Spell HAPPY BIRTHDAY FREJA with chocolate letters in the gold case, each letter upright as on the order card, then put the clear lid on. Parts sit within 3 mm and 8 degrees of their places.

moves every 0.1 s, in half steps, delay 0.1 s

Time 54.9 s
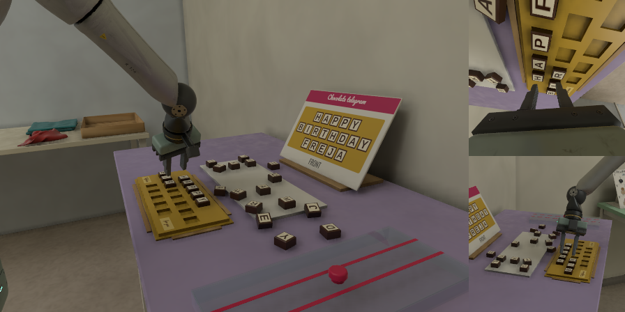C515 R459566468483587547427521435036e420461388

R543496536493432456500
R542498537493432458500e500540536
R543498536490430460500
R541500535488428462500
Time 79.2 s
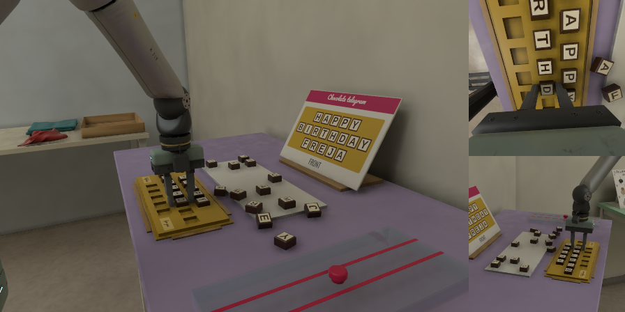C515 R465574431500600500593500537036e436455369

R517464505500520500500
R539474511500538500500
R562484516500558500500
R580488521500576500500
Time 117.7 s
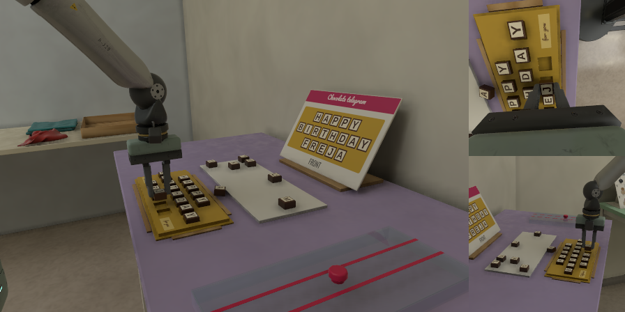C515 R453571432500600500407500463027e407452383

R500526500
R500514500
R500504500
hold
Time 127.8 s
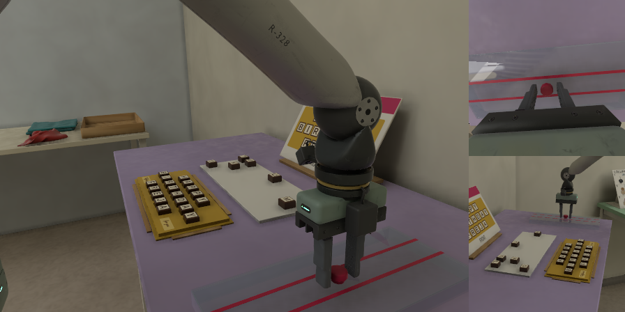C515 R531571352500600500591500541025e460460329

hold
hold
R500492500
R500476500
R500460500e483482505
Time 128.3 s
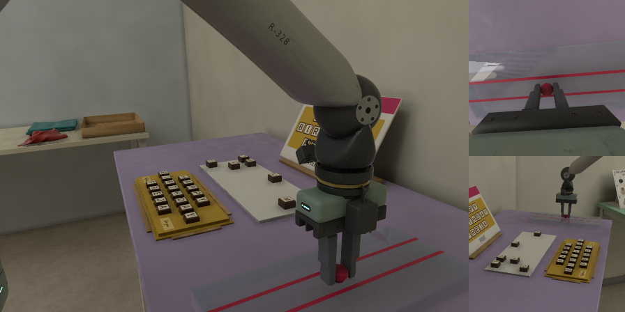C515 R531569352500600500591500541025e459459329

R500450500
R492456513500506500500
R479470531500516500500
R458484556500526500500
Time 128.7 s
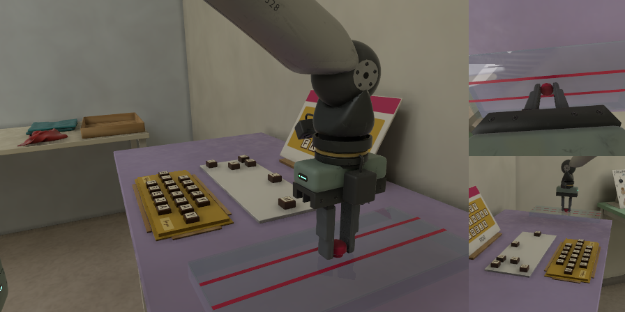C515 R528560355500600500593500536025e454455331

R440492577500536500500
R430494590500544500500
R427494595500546500500
R429496596500546500500
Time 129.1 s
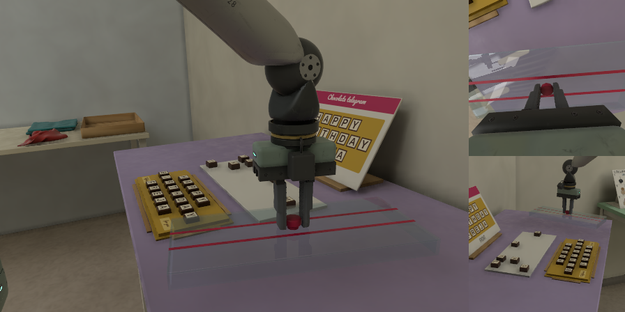C515 R514559374500600500600500504025e446450341

R428498593500546502500
R428498593500546502500
R430498594500546500500
R430500594500544500500
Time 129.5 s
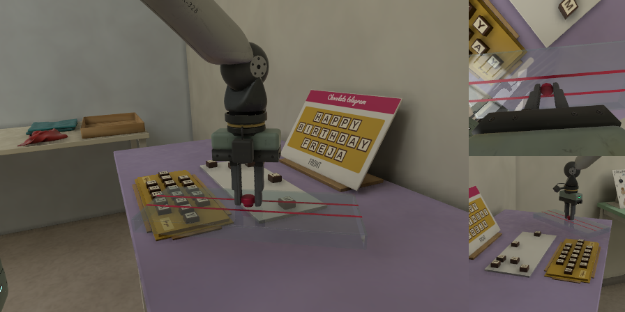C515 R498558395500600500595500469025e438448351

R428502593502544500500
R427502595502546500500
R427504595500546500500
R430506594500546500500
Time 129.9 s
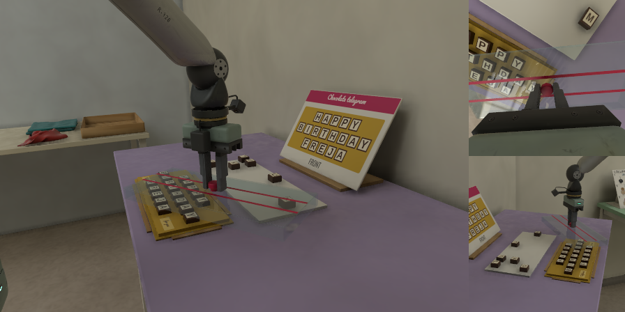C515 R482559416500600500578500438025e431448362

R430506594500546500500
R430506594502546500500
R427508595502544500500
R436508583500540500500
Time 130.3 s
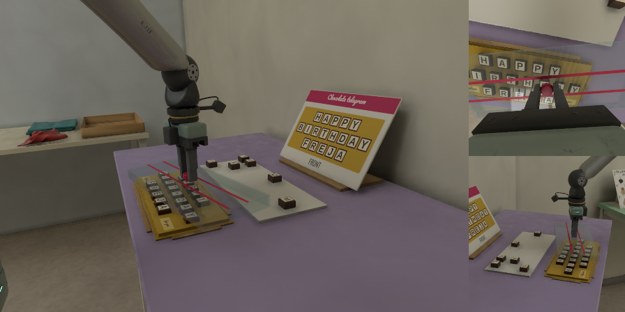C515 R465561439500600500548500412025e425452374

R451512563500532500500
R471510540502520500500
R487504516
hold
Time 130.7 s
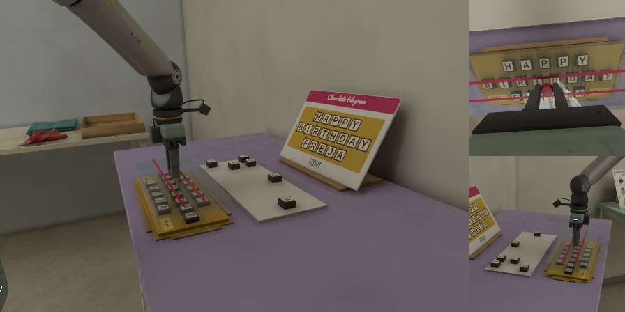C515 R459563446500600500537500407025e422455380

hold
hold
R502510500
R502520500500500502500
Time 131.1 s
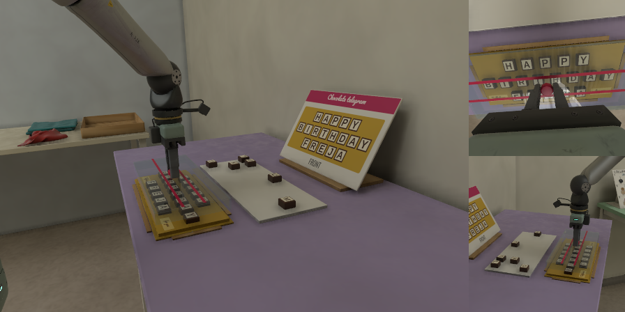C515 R459564446500600501537501407025e422455380

R500524500
R500518500
R500514500
R500514500
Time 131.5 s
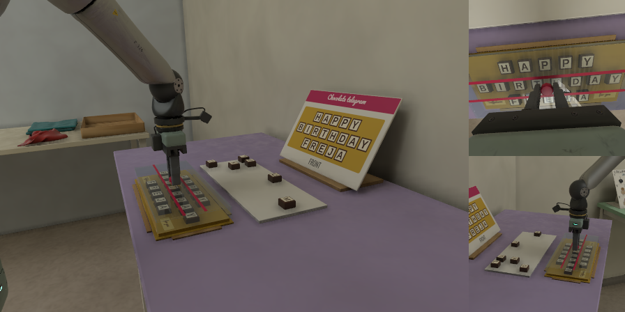C515 R459568446499600501537501407025e423457382

R500512500
R500510500
hold
R500504500500500500500
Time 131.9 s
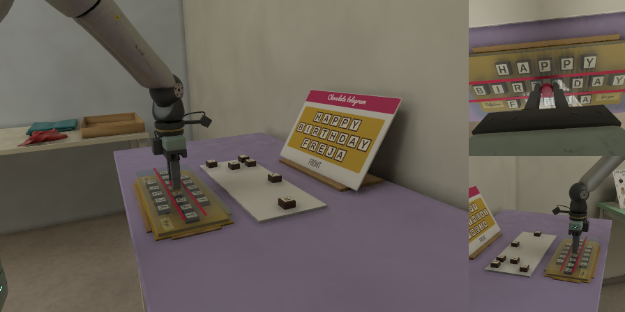C515 R459570446499600501537501407025e424457383

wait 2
R500504500500500500540
R500504500500500500540
R500502500500500500528
hold
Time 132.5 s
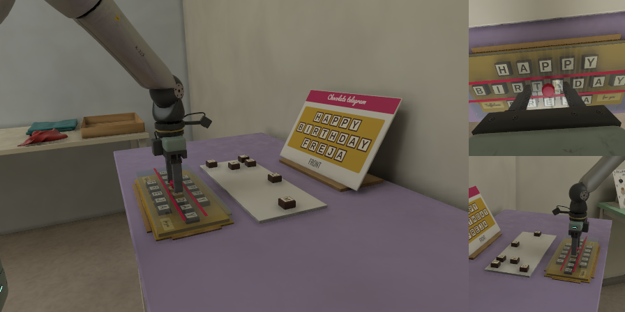C515 R459570446499600500537501407066e424458383

hold
hold
R500488500
R500464500
